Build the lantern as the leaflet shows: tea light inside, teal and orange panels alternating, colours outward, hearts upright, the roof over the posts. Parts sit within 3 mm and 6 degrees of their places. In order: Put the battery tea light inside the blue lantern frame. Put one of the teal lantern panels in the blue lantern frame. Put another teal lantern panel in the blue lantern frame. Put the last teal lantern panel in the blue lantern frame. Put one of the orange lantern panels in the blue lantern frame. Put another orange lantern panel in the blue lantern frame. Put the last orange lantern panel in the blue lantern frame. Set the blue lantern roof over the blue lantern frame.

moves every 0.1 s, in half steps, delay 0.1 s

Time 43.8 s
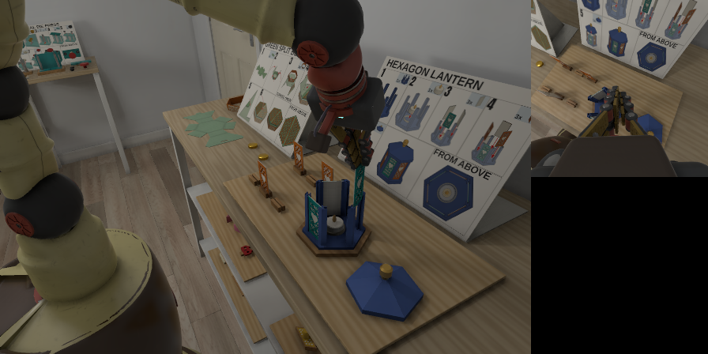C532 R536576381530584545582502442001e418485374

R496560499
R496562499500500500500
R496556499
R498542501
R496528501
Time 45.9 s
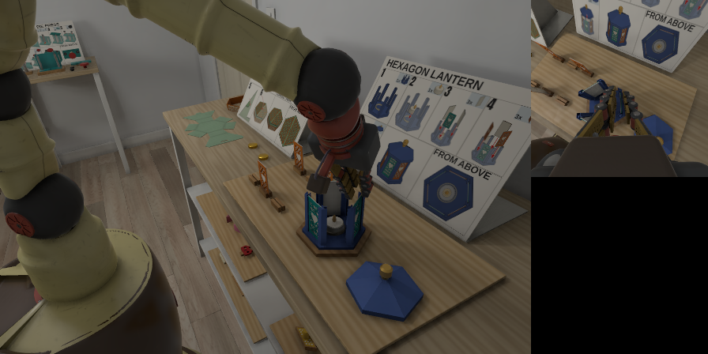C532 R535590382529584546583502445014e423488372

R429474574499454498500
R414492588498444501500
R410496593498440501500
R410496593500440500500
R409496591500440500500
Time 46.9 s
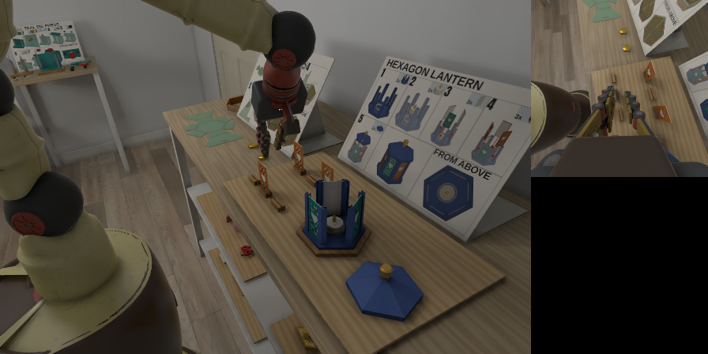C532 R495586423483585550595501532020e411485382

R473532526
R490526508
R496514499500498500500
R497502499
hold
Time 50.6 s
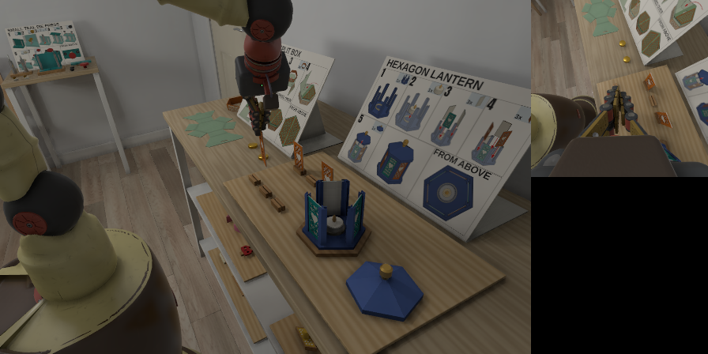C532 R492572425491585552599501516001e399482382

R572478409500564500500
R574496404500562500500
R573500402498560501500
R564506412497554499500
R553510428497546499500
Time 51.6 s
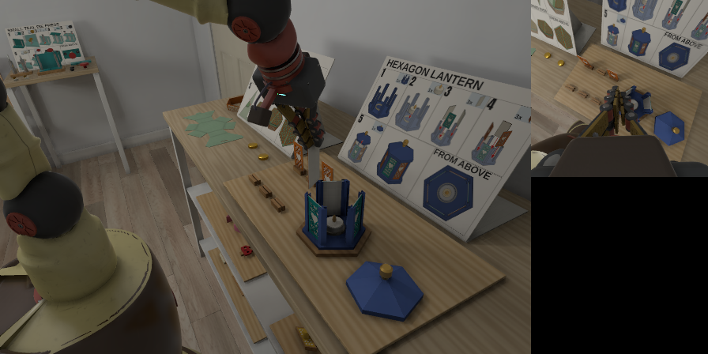C532 R517571393529585544582502443001e398482380

R497500499500500500500
hold
R498498501
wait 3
R496500499
R495504498502500499500
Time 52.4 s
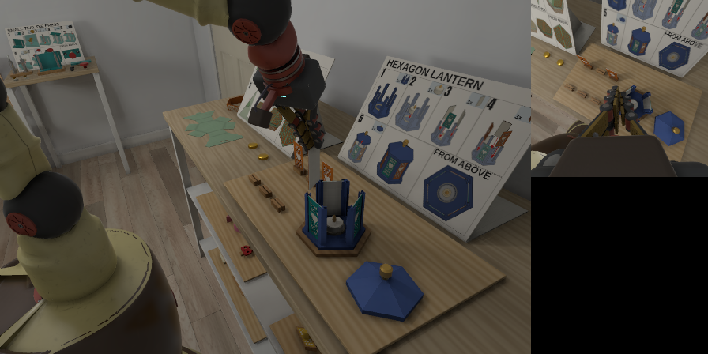C532 R517571393529585544582502443001e398482379

R495510498
R497514499
R498524501
R498536501
R497550499
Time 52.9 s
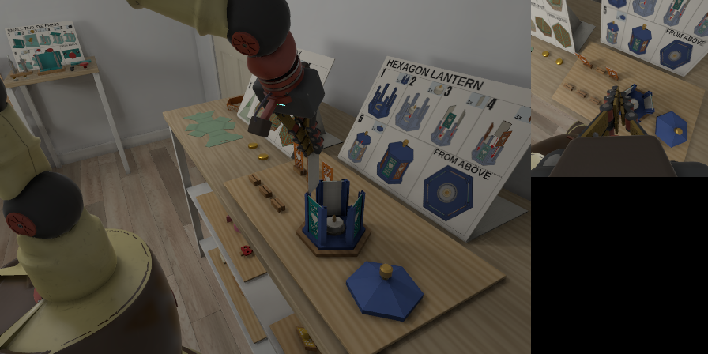C532 R517575393529585545582502443001e399482379

R497560499
R497562499
R498556501
R497542499
R496530499
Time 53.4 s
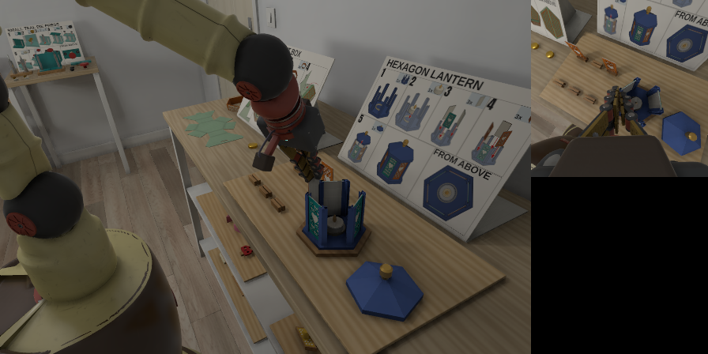C532 R517589393529585545582502443001e404484378

R496516499
R498510501
hold
hold
hold
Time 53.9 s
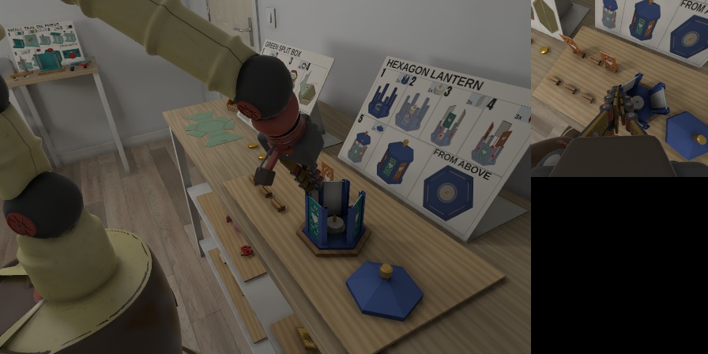C532 R517594393529585545582502443001e406485378

R498498501500500500510
R498498501500500500508
hold
hold
hold
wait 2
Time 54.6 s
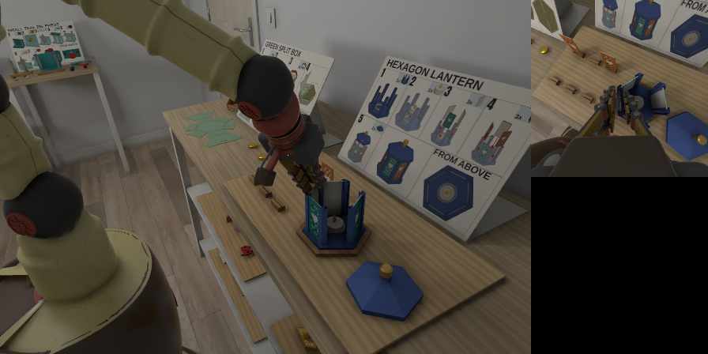C532 R517595393529585545582502443014e406485378

hold
R497488499
R497470499
R497456516500492500506
R495450546500478500500
R493462583500458500500
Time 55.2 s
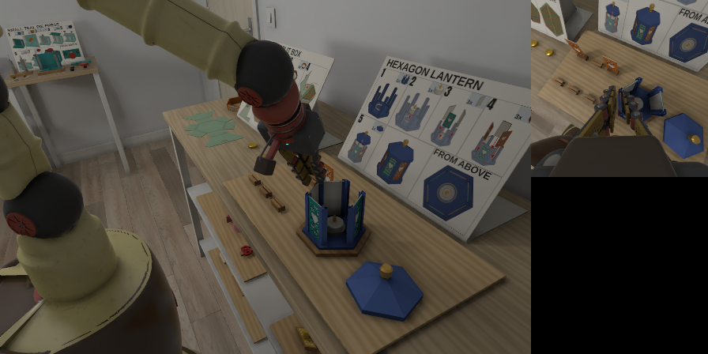C532 R517589395528585546584502446014e405484378

R493478611501442497500
R492492628504432499500
R490496635504430499500
R491496637504428499500
R489494636504428499500
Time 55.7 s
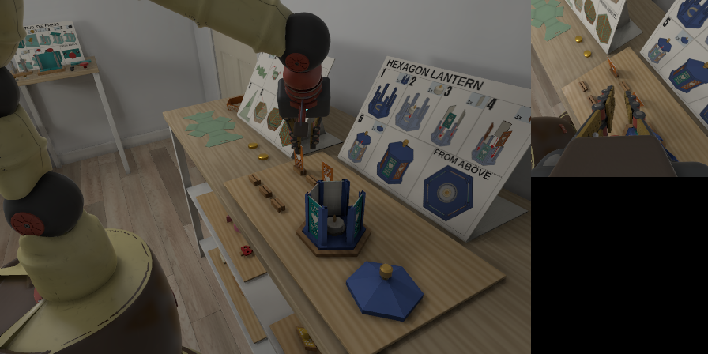C532 R515585424502584554600501494020e415486382

R490500627506434500500
R491512612506442500500
R492526579504458501500
R494534542504476499500
R496528512
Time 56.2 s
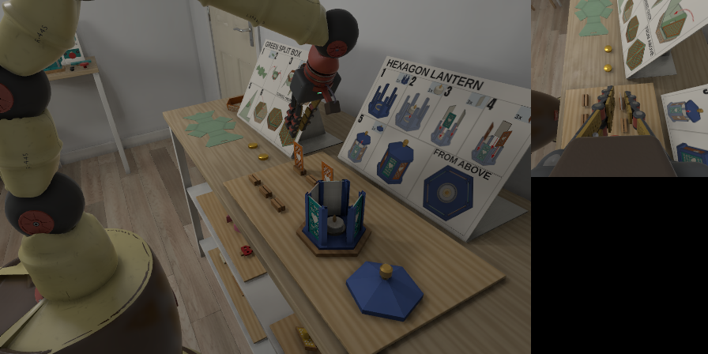C532 R514589451476583550591502542020e434493392

R496514499
hold
hold
R500498500500500500500
hold
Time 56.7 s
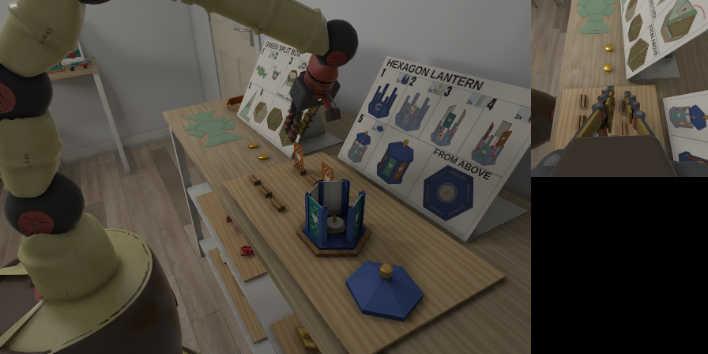C532 R513592451475583551590500543020e436494393

hold
hold
R497508499
R499520498
R499528498
R499526498500500500480
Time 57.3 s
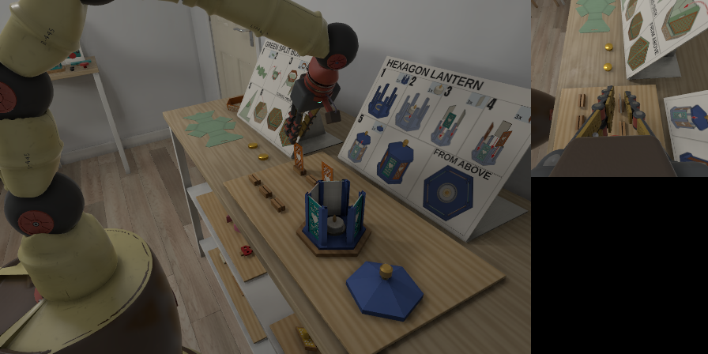C532 R513594451475583550590501543020e437495393

R497514499
R497504499
hold
hold
hold
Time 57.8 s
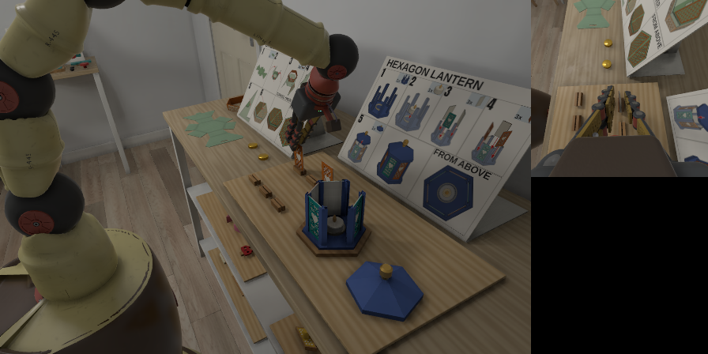C532 R513598451475583550590501543019e438496393

hold
hold
hold
hold
R497494499
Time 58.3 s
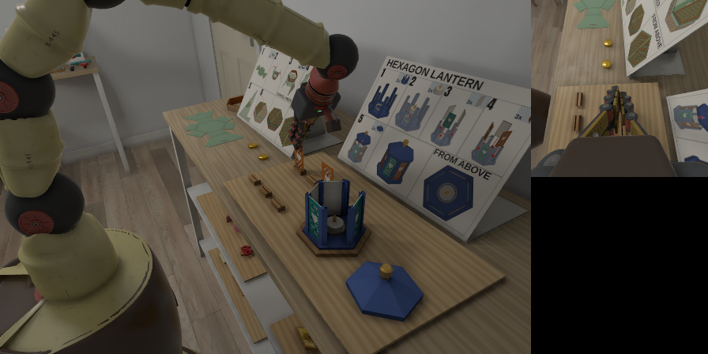C532 R513598451475583550590501543001e438496393

R497480499
R497462499500502500500
R499444498500514500500
R500434500500532500500
R500420500500554500500
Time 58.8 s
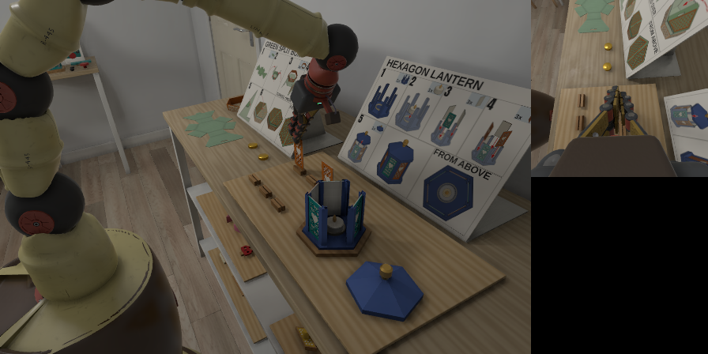C532 R513592451477583551592501540001e435494392

R499410498500568500500
R503412490500576500500
R507424483500578500500
R513442472500578500500
R516454462500580500500
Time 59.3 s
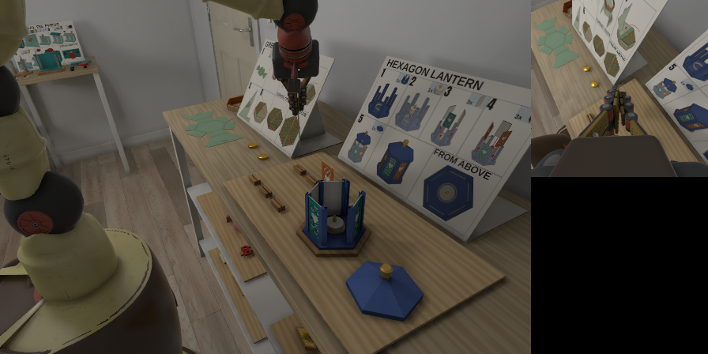C532 R514573449508583555599501484001e412484387

R519470451500580500500
R520480444500580500500
R524490436500578500500
R525494432500578500500
R525498432500576500500
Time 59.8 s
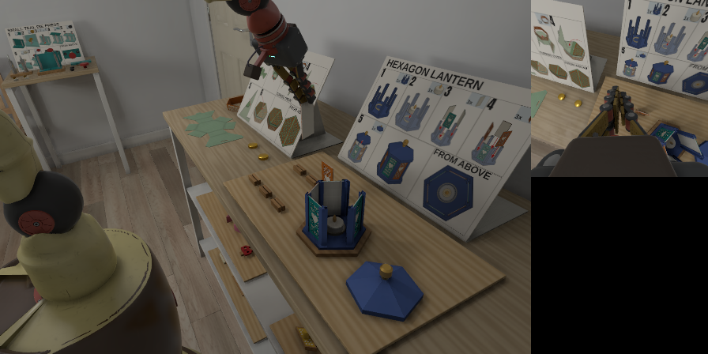C532 R520566438541583538566501425001e394481383

R523498434498574501500
R523498434498574501500
R523498433497576499500
R522498431497578499500
R523498428498580501500
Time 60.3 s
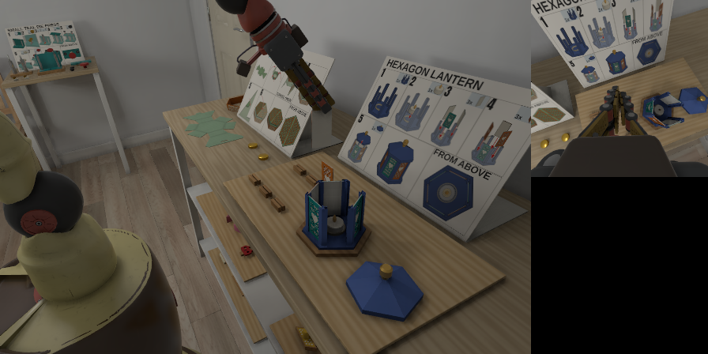C532 R526566421555583506508502400001e393481383

R525498427498580501500
R525500426498580501500
R523500426498580501500
R521500427498582501500
R520502431498578501500
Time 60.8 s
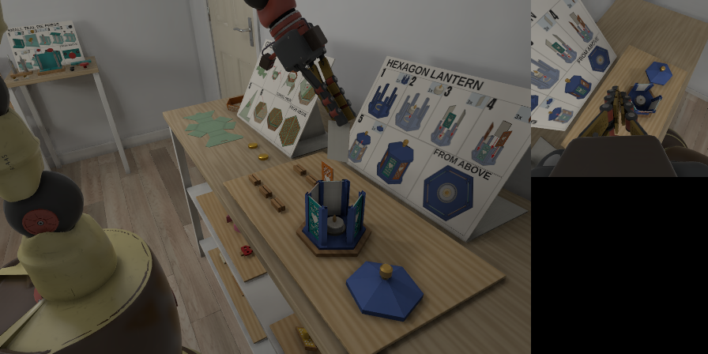C532 R532566404546583470443501418001e405482388

R518508436496572501500
R512516451496552501500
R506524470498530501500
R500518487500512500500
R496508495500504500500
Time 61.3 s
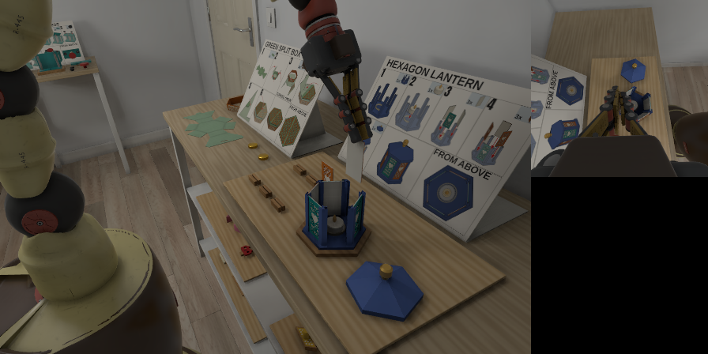C532 R537569391524583450410500457001e422487393

hold
hold
hold
hold
hold
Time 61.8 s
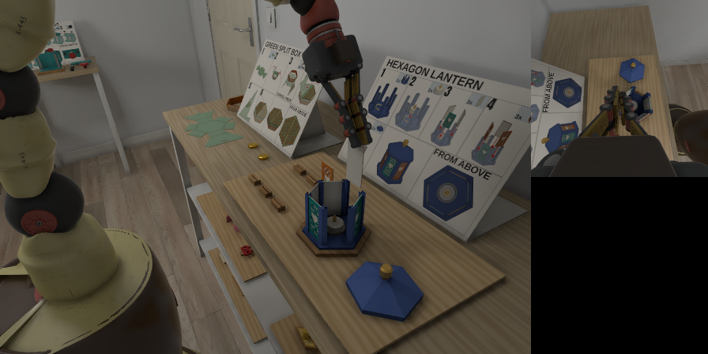C532 R536571391523583450409500458001e423487393

R499502498
R501506497498500501500
R501512497
R499516498
R497524499
R497534499
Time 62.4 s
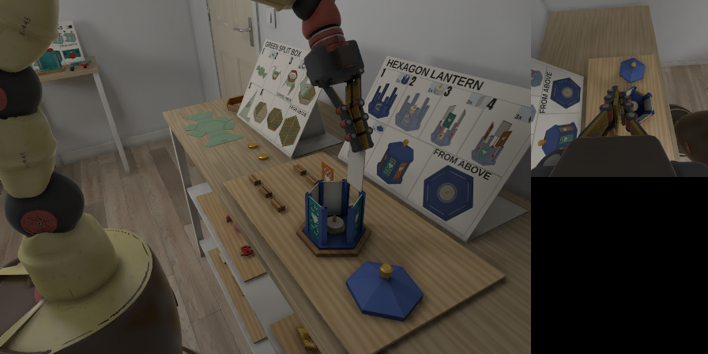C532 R537573391523583449409499458001e425488393

R499548498
R499560498
R497562499
R497558499
R498542501
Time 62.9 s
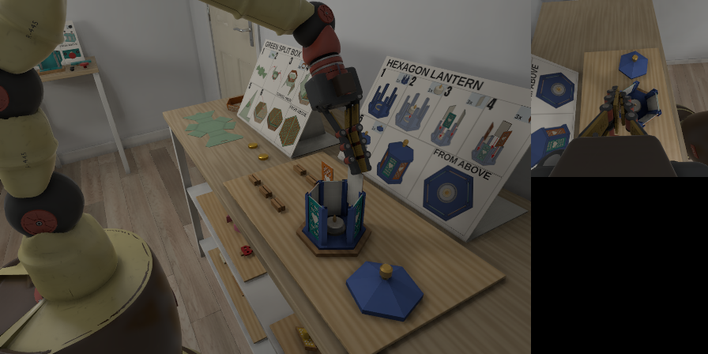C532 R537586390523583449409499458001e428491395

R498530501
R497516499
R497510499
hold
hold
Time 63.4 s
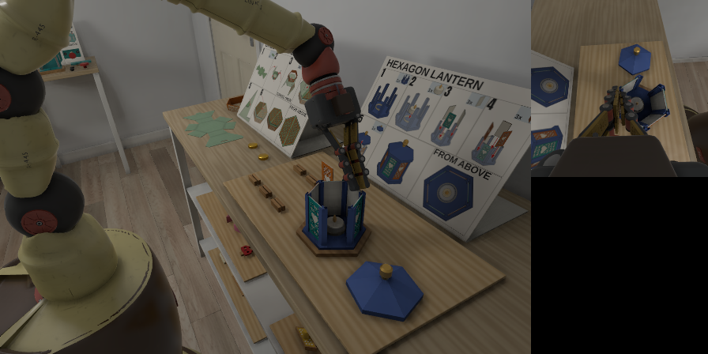C532 R537594390523583449409499458001e430492395

hold
R497498499500500500510
R497498499500500500508
hold
hold
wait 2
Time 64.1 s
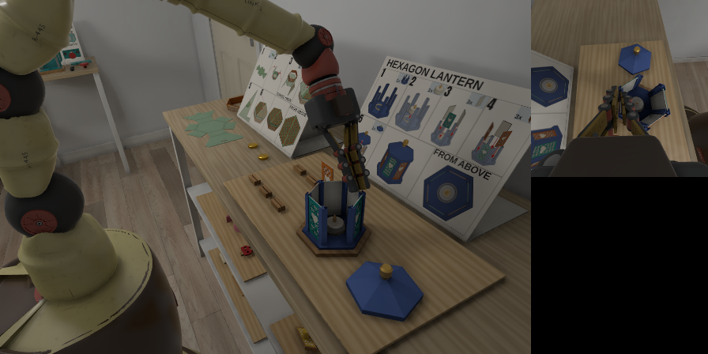C532 R537595391523583449409499458008e430492395

hold
hold
R498488501
R498472501
R495458515500500500506
R486450539
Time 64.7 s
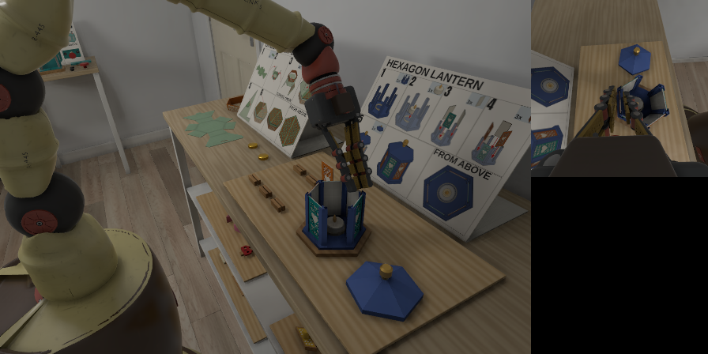C532 R537593391523583449409499458014e430492395

R479456571503498501500
R470474600
R465496612
R468516609501500502500
R476526581
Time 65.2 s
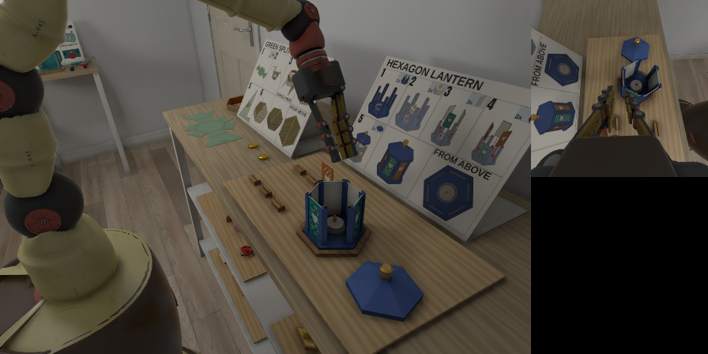C532 R531585409523583450410500457020e427491400

R487532541503500501500
R494528508
R499516496
hold
hold
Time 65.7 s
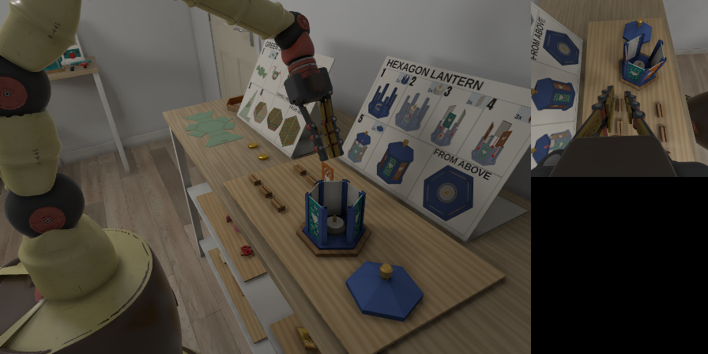C532 R528592420523584450410499457020e429493405

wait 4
R499498496
hold
hold
hold
R499508498
R499518498500498500500
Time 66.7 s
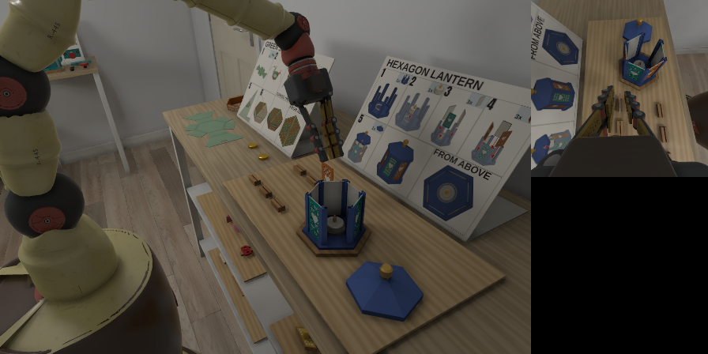C532 R528592420523584450410499457020e429493405

R499526496
R497524499500500500480
R497514499
hold
hold
